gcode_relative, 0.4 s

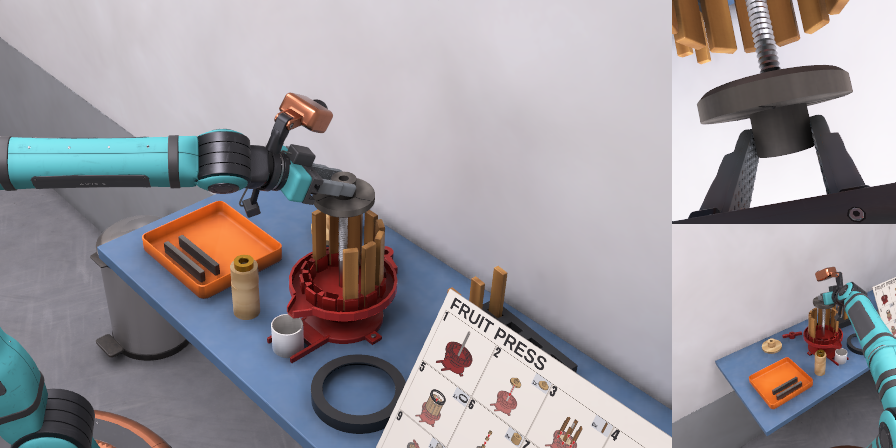R 605 -78 300, 90 7 -43, -7 100 0, 40. Camera 114 -1301 1165, 30 75 -59, 93 -37 0

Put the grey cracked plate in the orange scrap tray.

G91 G1 X-21.4 Y44.8 Z7.9 A0.1 B-0.4 C-3.7 S30.1
